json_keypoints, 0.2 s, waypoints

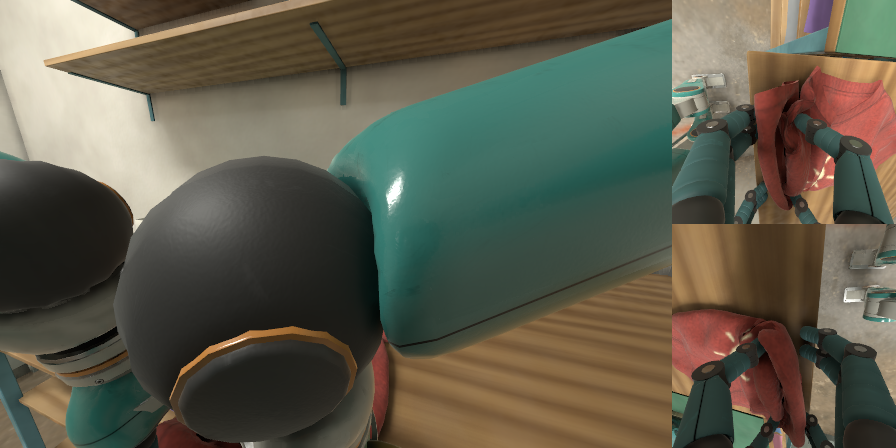R 316 66 26, 27 0 -96, -96 -1 -27, 35, tips 0 -26 145, 12 26 146, -12 25 146. L 317 205 27, 27 1 -96, 96 1 27, 23, tips 0 20 144, 12 -20 146, -12 -20 146. Base. Head 18 14. Camera 197 28 285, 92 29 -24, 30 -95 0
{"right": {"points": [283.8, 65.9, 141.6, 342.3, 66.1, 33.3, 289.6, 65.8, 18.6], "thumb": [0.0, -26.5, 145.3], "index": [11.5, 25.5, 146.3], "middle": [-11.5, 25.1, 146.4]}, "left": {"points": [284.8, 204.1, 142.6, 337.8, 204.8, 32.7, 295.9, 204.5, 21.1], "thumb": [0.0, 20.3, 144.1], "index": [11.5, -20.4, 145.8], "middle": [-11.5, -20.0, 145.8]}, "base": [0.0, 0.0, 0.000], "head": [0.305, 0.247]}

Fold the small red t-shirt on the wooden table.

{"right": {"points": [283.8, 65.9, 141.5, 342.2, 66.1, 33.1, 289.6, 65.8, 18.5], "thumb": [0.0, -26.8, 145.2], "index": [11.5, 25.6, 146.2], "middle": [-11.5, 25.2, 146.3]}, "left": {"points": [284.9, 204.1, 142.5, 338.8, 204.8, 32.9, 294.8, 204.6, 20.8], "thumb": [0.0, 21.8, 145.2], "index": [11.5, -21.1, 146.0], "middle": [-11.5, -20.7, 145.9]}, "base": [0.2, -0.1, 0.000]}
